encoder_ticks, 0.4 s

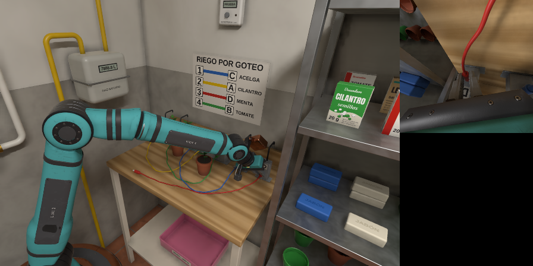R joints 33 15 97 8 27 -50, 803 -459 52, 59 -30 -75, -6 91 -42, 14. Camera 23 -747 654, 69 56 -46, 64 -77 2
2420,2216,3151,2143,2351,1474,14

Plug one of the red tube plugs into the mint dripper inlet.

2413,2227,3136,2133,2352,1488,0
